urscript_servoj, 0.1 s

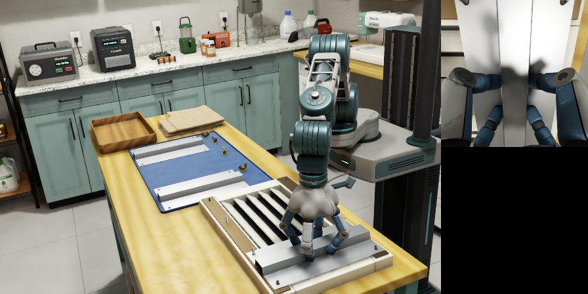R joints -32 -16 39 82 0 58 3, 504 432 54, 0 1 -100, 70 71 1, 54, tips 0 -36 156, 37 0 157, 0 37 157, -36 0 157. Torso joints 581. Base. Camera 953 1156 650, -30 -88 -37, -93 36 -9
servoj([-0.5646, -0.2821, 0.6825, 1.4372, -0.0006, 1.0143, 0.0520])
rq_move(169)
set_thumb([0.000, -0.036, 0.156])
set_index([0.037, 0.000, 0.157])
set_middle([0.000, 0.037, 0.157])
set_ring([-0.036, 0.000, 0.157])
set_torso([0.581])
set_base([0.000, 0.000, 0.0000])

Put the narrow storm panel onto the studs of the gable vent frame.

servoj([-0.5652, -0.2831, 0.6809, 1.4368, 0.0037, 1.0182, 0.0500])
rq_move(164)
set_thumb([0.000, -0.039, 0.156])
set_index([0.040, 0.000, 0.157])
set_middle([0.000, 0.040, 0.157])
set_ring([-0.039, 0.000, 0.157])
set_base([0.000, 0.000, -0.0001])
